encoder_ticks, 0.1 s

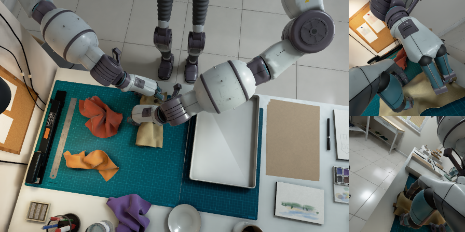R joints 61 47 -75 104 81 -48 -42, 544 -79 25, 0 1 -100, 7 100 1, 49, tips 22 25 153, 30 92 155, 6 97 155. L joints 80 27 -95 84 93 -39 -40, 652 -65 24, 1 -2 -100, -7 100 -2, 42, tips 21 -27 153, 29 -90 154, 6 -89 154. Torso joints 528. Base. Camera 924 78 1038, -29 -3 -96, -14 99 1
2740,2583,1194,3228,2971,1504,1572,49,22,25,153,30,92,155,6,97,155,2957,2361,970,2999,3103,1605,1588,42,21,-27,153,29,-90,154,6,-89,154,528,0,0,2048

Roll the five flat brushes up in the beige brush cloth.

2737,2587,1193,3236,2964,1505,1578,47,22,26,153,30,91,155,6,95,155,2957,2363,968,3009,3094,1607,1599,27,21,-30,153,29,-88,154,6,-88,154,528,0,0,2048
